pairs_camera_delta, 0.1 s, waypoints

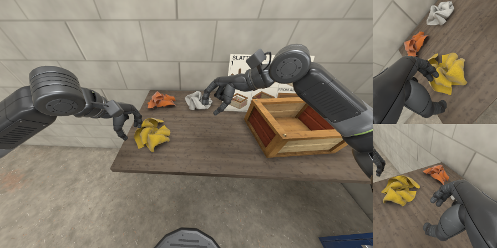R 85 -61 429, -42 74 53, -50 -67 55, 44, tips 15 18 124, 23 76 126, 6 76 125, -10 41 66, -22 39 59. L -193 22 436, -1 74 67, -34 63 -70, 50, tips 15 -15 124, 24 -80 125, 6 -79 125, -10 -40 66, -22 -39 60. Base. Head 3 35. Camera 468, -1 -71 -70

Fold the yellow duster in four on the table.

R: position x=-39 y=+1 z=-4 rotation rx=+3.4 ry=+0.3 rz=-8.9 grip=+1 thumb thumb_x=+0 thumb_y=+0 thumb_z=+1 index index_x=+0 index_y=+0 index_z=+0 middle middle_x=+0 middle_y=+0 middle_z=+0 ring ring_x=+0 ring_y=+0 ring_z=-1 little little_x=+0 little_y=+0 little_z=-1 | L: position x=+0 y=-1 z=-1 rotation rx=+0.1 ry=+0.0 rz=+0.0 grip=+1 thumb thumb_x=+0 thumb_y=+0 thumb_z=+0 index index_x=+0 index_y=+0 index_z=+0 middle middle_x=+0 middle_y=+0 middle_z=+0 ring ring_x=+0 ring_y=+1 ring_z=+0 little little_x=+0 little_y=+1 little_z=+0 | base forward=+0 left=+0 turn_left=+0.0 | head pan=+0.1 tilt=+0.0
